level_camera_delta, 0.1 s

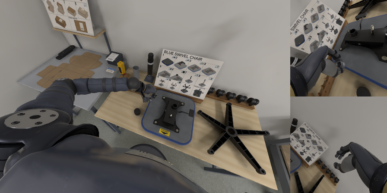R 523 195 222, 1 94 34, 2 -34 94, 17, tips 15 31 124, 23 62 125, 6 63 125, -10 40 66, -21 39 60. L 38 581 368, 0 100 1, -89 1 -46, 20, tips 15 -27 124, 23 -62 125, 7 -63 125, -10 -43 56, -22 -42 51. Base. Head 21 57. Camera 728, 0 84 55, 100 0 0

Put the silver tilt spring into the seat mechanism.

R500500500500500500501t500500500i500500500m500500500r500500500l500500500 L533471467499506500484t500490498i500504499m499506498r500500500l500500500 B500500500 E499500
